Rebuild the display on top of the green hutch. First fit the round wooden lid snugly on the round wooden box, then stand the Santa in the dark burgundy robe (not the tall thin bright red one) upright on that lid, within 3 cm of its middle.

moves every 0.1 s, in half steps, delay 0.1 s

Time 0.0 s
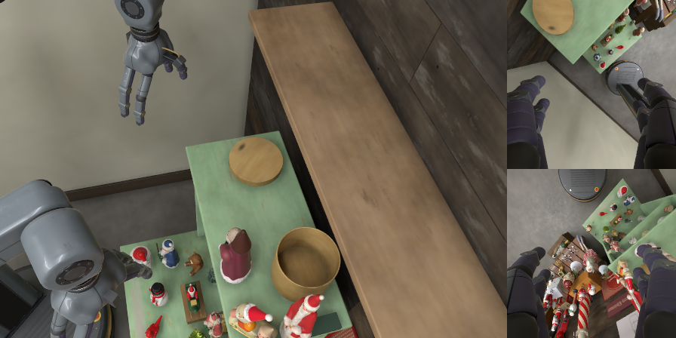C557 R453699303500600500549500587151t522413676i522587676m478587676r478413676e354651261 L458699433500600500451500413151t522588676i522412676m478412676r478588676e361654471

hold
Lt500502499i500498499m500498499r500502499
Lt500510494i500490495m500490495r500510495
Lt500520488i500480489m500480489r500520489
Lt500522483i500476485m500476485r500524485
Lt500515487i500481487m500481487r500519487
Lt500509492
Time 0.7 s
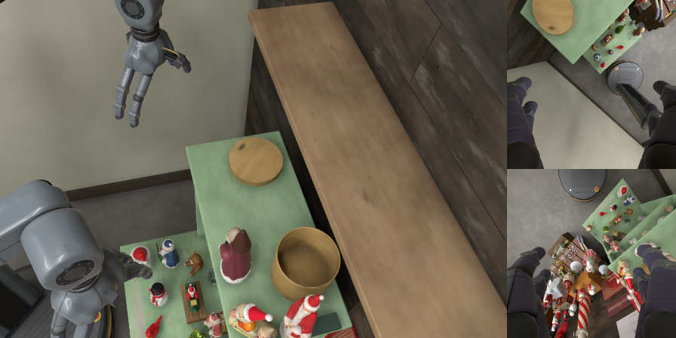C557 R453699303500600500549500587151t522413676i522587676m478587676r478413676e354651261 L458699433500600500451500413151t522610661i522391664m478391664r478609664e361654471

R500500500 Lt500503497
hold
Lt500497503i500501501m500501501r500499501
L508510500500500498500t500493507i500506503m500506503r500494503
L524524503498498496500t500494506
L542544506496496494500t500495504i500505502m500505502r500495502
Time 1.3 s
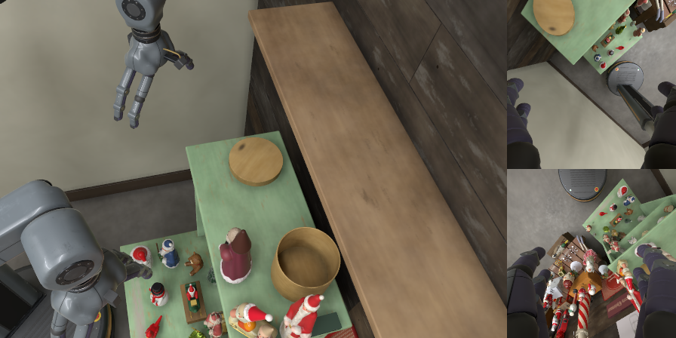C557 R453699303500600500549500587151t522413676i522587676m478587676r478413676e354651261 L459701433501600500451500413151t522610661i522388661m478388661r478612661e361655472

L558560508496492490500t500498500i500501500m500501500r500499500
L568572511497490484500t500494503i500508504m500508504r500492504
L570574511495490482500t500500499i500501500m500501500r500499500
L570574511493488480500t500496502i500508504m500508504r500492504
L570574511493486476500t500502500i500499500m500499500r500501500
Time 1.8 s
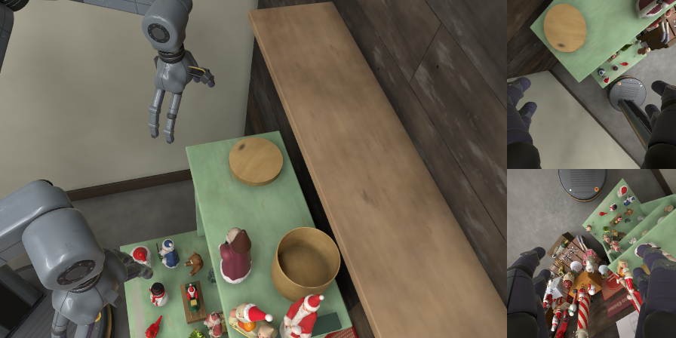C557 R453699303500600500549500587151t522413676i522587676m478587676r478413676e354651261 L479721436514599495460502409151t522605664i522395664m478395664r478605664e369662475

L570574511493486474500t500502500e510522510
L570574511493486474500
L570574511493486474500
L570576511493486476500
L572576511493486476500
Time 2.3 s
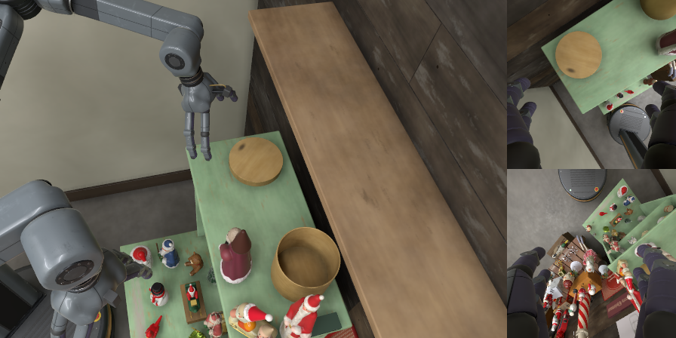C557 R453699303500600500549500587151t522413676i522587676m478587676r478413676e354651261 L499742439536593492473503404151t522606664i522394664m478394664r478606664e375669478

L572576511493486476500
L570576511493488476500
L570574511495488478500
L568572509495490480500
L566568508495492482500
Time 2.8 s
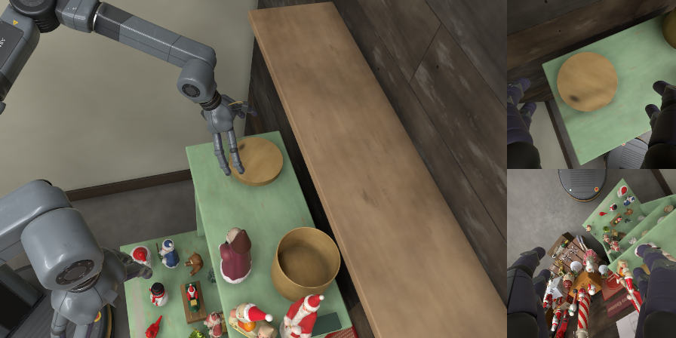C557 R453699303500600500549500587151t522413676i522587676m478587676r478413676e354651261 L519762442554584492484501401151t522606664i522394664m478394664r478606664e385680478

L554554508497492486500
L538540505
L522520503500498494500
hold
L498498500
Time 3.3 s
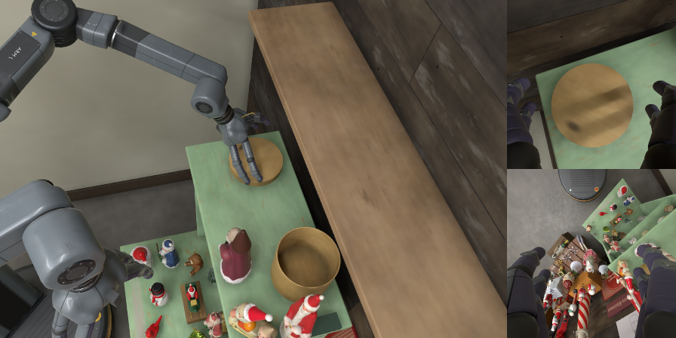C557 R453699303500600500549500587151t522413676i522587676m478587676r478413676e354651261 L528772443560580493488500401151t522606664i522394664m478394664r478606664e392687477

L498498500
L500500500t500498501i500502501m500502501r500498501
L500512500t500496502i500505503m500505503r500495503
L498528498t500487506i500519508m500519508r500481508
L496538496t500497502i500505503m500505503r500495503
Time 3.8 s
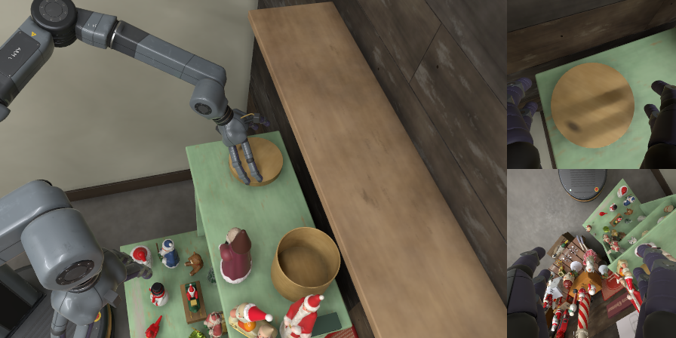C557 R453699303500600500549500587151t522413676i522587676m478587676r478413676e354651261 L528775443560580493488500401151t522601667i522401668m478401668r478599668e392688477

L496538498t500489505i500518507m500518507r500482507
L496526500t500486505i500522507m500522507r500478507
Lt500485505i500524507m500524507r500475507
Lt500511497i500483494m500490497r500509497
Lt500513497i500481495m500488495r500512495
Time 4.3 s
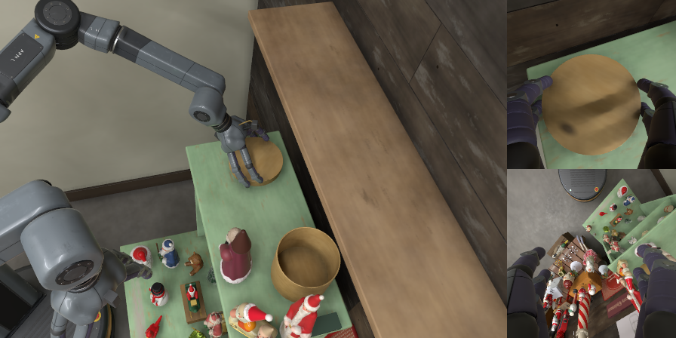C557 R453699303500600500549500587151t522413676i522587676m478587676r478413676e354651261 L527780443560580493488500401139t522585673i522426676m478408671r478592671e393689477

Lt500502502i500499500m500490496r500510496
Lt500485506i500510504m500496498
Lt500483505i500504504
Li500505502
Lt500498502i500517503m500514506r500487506
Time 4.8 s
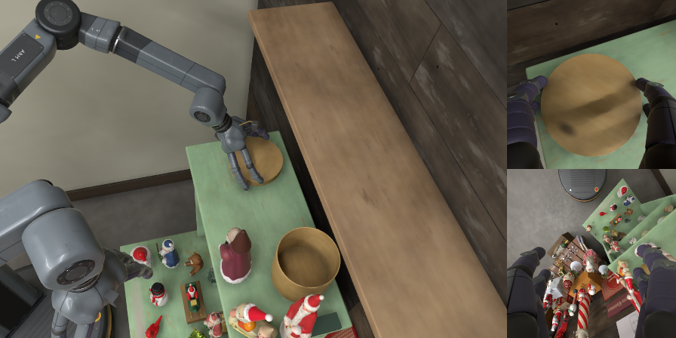C557 R453699303500600500549500587151t522413676i522587676m478587676r478413676e354651261 L527780443560580493488500401145t522580676i522416676m478398667r478603667e393689477

Lt500489505i500536504m500531511r500470511
Lt500475505i500550500m500548511r500453511
Lt500473504i500550499m500545507r500452509
L500490498t500473503m500543507
L500474498
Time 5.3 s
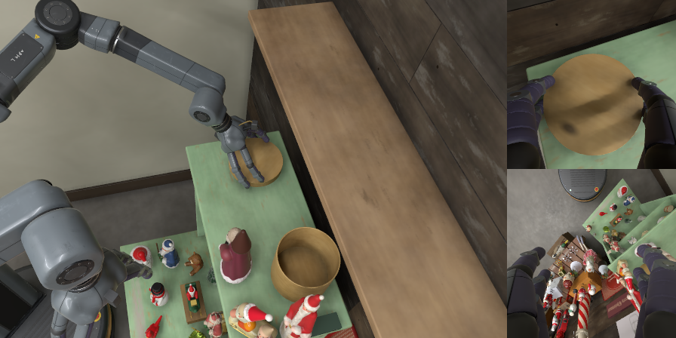C557 R453699303500600500549500587151t522413676i522587676m478587676r478413676e354651261 L527780443560580493488500401130t522577679i522428678m478412673r478595670e393689477

L500462500i500549498
L498462500
L498472500
L500488500
hold
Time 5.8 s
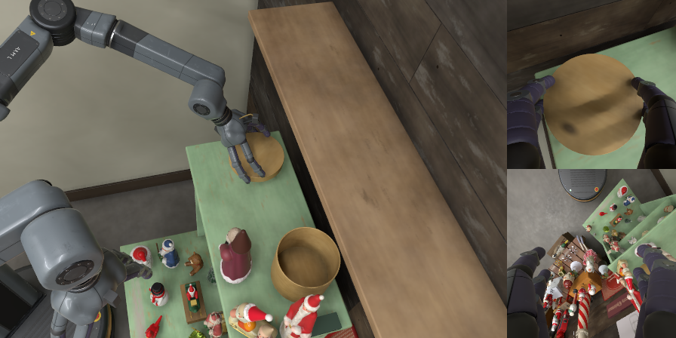C557 R453699303500600500549500587151t522413676i522587676m478587676r478413676e354651261 L527772443560580493488500401130t522577679i522428678m478412673r478595670e391686477

hold
L500496496
L505486480
L514474460
L522462439500500502500
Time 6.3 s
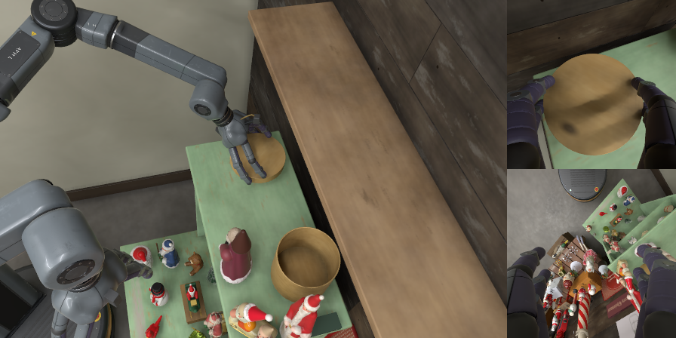C557 R453698303500600500549500587151t522413676i522587676m478587676r478413676e354651261 L529770439560580492488500401130t522577679i522428678m478412673r478595670e393688477

L531452421500502502500
L533448413502504502500
L533446413
L533446415500502502500
L533448415500502504500
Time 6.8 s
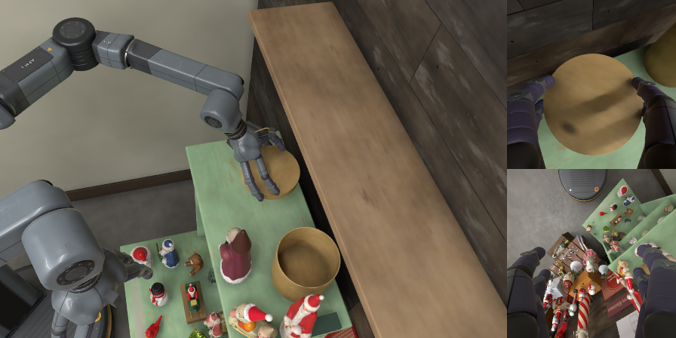C557 R453699303500600500549500587151t522413676i522587676m478587676r478413676e354651261 L538756416558581491485500401130t522577679i522428678m478412673r478595670e406708471

L533450413502504504500e573580429
L536452407502504502500
L538454401502504502500
L536464397502504504500
L536472397502504504500
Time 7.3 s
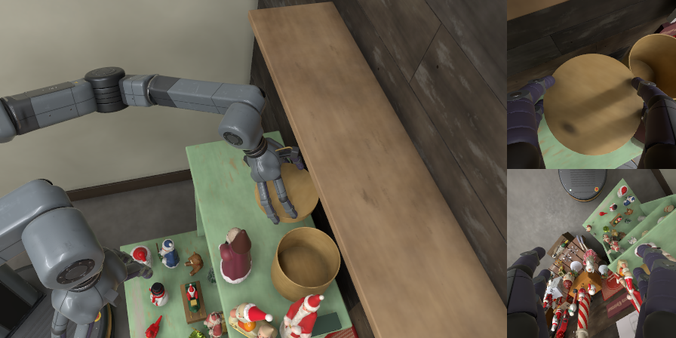C557 R453699303500600500549500587151t522413676i522587676m478587676r478413676e354651261 L547745394554584490482500402130t522577679i522428678m478412673r478595670e422722453

L536480397502504506500
L536488397502504506500
L536494397502504504500r500451509
L534498403502504504500
L531502411500502504500
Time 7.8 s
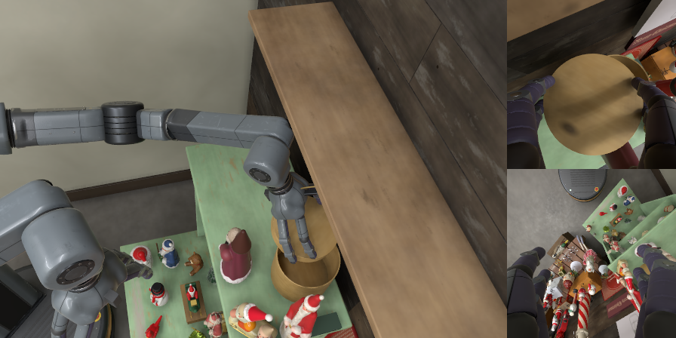C557 R453699303500600500549500587151t522413676i522587676m478587676r478413676e354651261 L557741365548587490478500402130t522577679i522428678m478412673r478595670e437720425

L523508433500502502500
L516514457
L509510482
L502504498
hold
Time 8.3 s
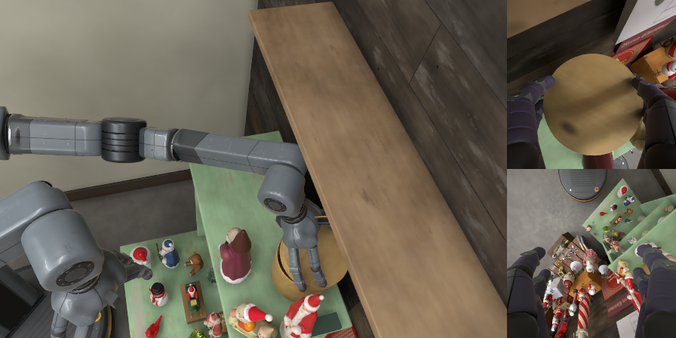C557 R453699303500600500549500587151t522413676i522587676m478587676r478413676e354651261 L561743352546588489477500403130t522577679i522428678m478412673r478595670e441715408

hold
hold
L500502500
L500506502
L498508504
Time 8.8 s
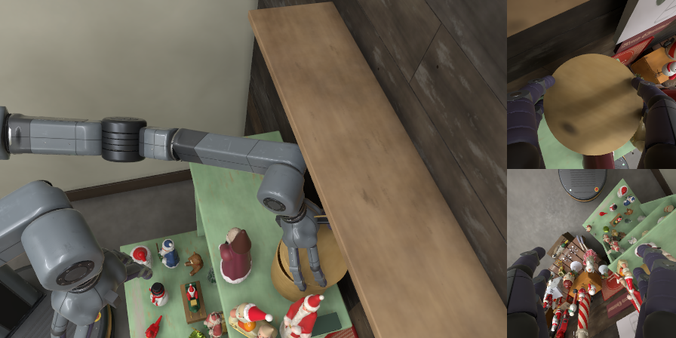C557 R453699303500600500549500587151t522413676i522587676m478587676r478413676e354651261 L561744352546588489477500403130t522577679i522428678m478412673r478595670e441715408

L498508502
L496508502
L494506500
L492504500
L490502502
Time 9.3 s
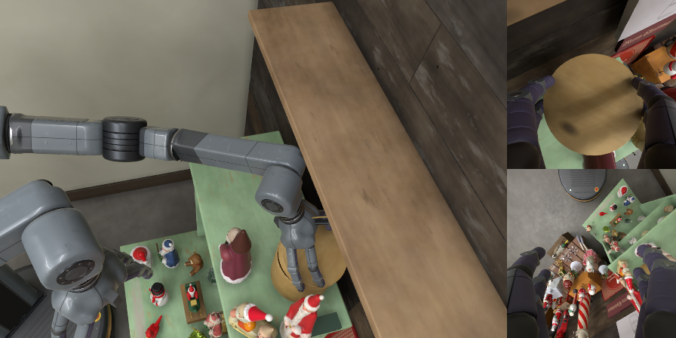C557 R453699303500600500549500587151t522413676i522587676m478587676r478413676e354651261 L561746353546588489477500403130t522577679i522428678m478412673r478595670e440717409

L490500504
L490500504
L492502502498500498500
L492504502498500494500
L492506502498500490500
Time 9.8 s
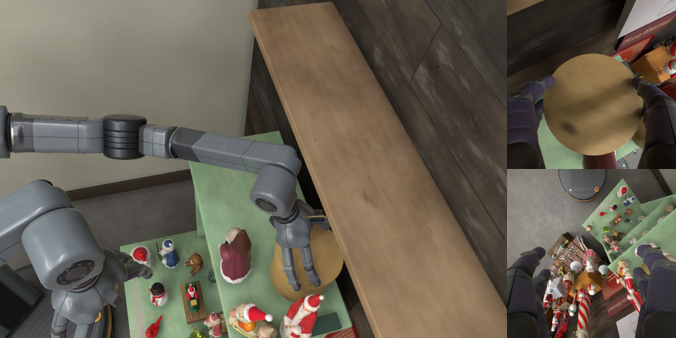C557 R453699303500600500549500587151t522413676i522587676m478587676r478413676e354651261 L558747353548587488477500403130t522577679i522428678m478412673r478595670e439720414

L492508502498500490500
L492508502496500490500
L492508502496500490500e489526524
L496510502498500492500
L498510500498500494500
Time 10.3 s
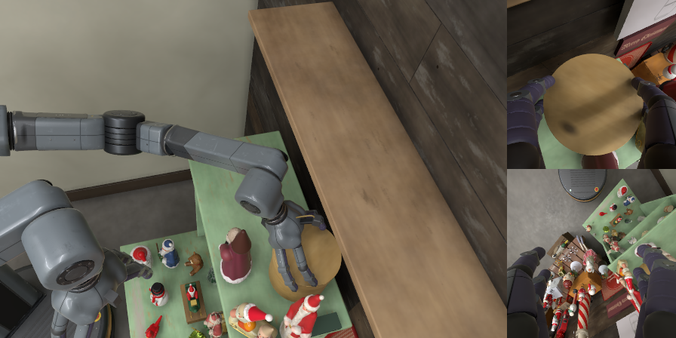C557 R453699303500600500549500587151t522413676i522587676m478587676r478413676e354651261 L557750354557581487477500403130t522577679i522428678m478412673r478595670e436727421

L498510500m501541506r501450509
L498508500
L500508500
L500510500
L498510500
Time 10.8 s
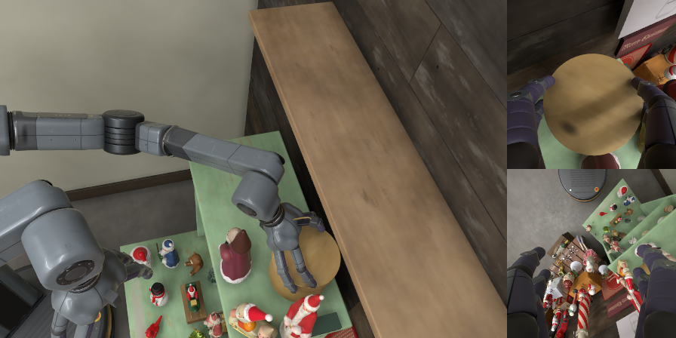C557 R453699303500600500549500587151t522413676i522587676m478587676r478413676e354651261 L557753354558581486477500403130t522577679i522428678m478412673r478595670e436728423

L498510500
L498512500
L500514500
L500518500500500502500
L502524500
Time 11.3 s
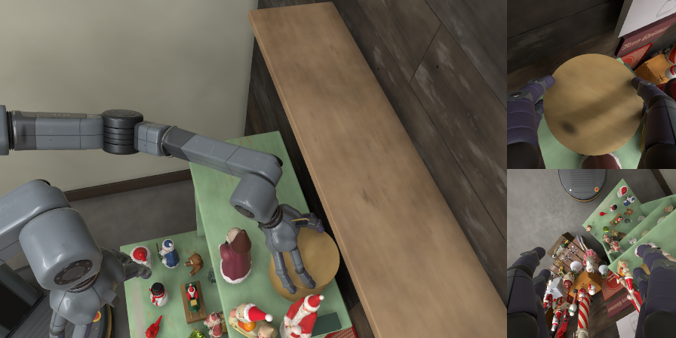C557 R452698303500600500549500587151t522413676i522587676m478587676r478413676e354651261 L557753354559580486477500403130t522577679i522428678m478412673r478595670e435729423

L502502500500500500500
L502502500500500502500
hold
hold
hold
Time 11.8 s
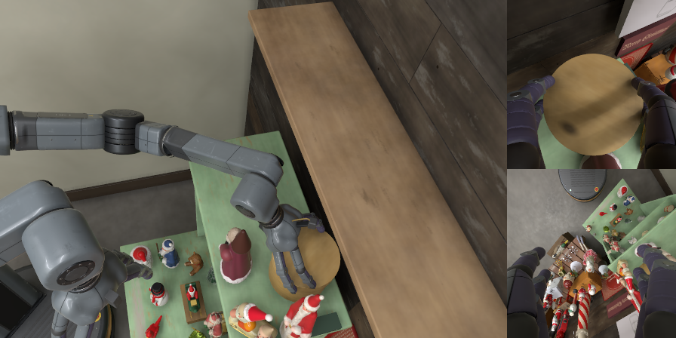C557 R453699303500600500549500587151t522413676i522587676m478587676r478413676e354651261 L557753354559580486477500403130t522577679i522428678m478412673r478595670e435728423

hold
L500502500500500502500t499478503i501543500m501535507r501457509
Lt500491502i500518502m500514504r500482506
Lt500501500i500499500m500499500r500501500
Lt500502500i500498500m500498500r500502499
Lt500504500i500496500m500497500r500503497
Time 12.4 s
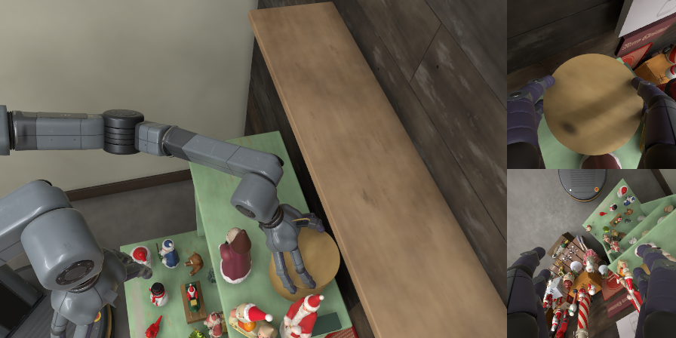C557 R453699303500600500549500587151t522413676i522587676m478587676r478413676e354651261 L557753354558580486477500403131t523578679i522428678m478410673r478596670e435728423

Lt500505499i500495500m500497500r500503497
Lt500516492i500479493m500490495r500514492
Lt499525485i500468486m500487492r500517492
L500502498t499523485i500470484m500491494r500514493
Lt500510494i500488493r500505497
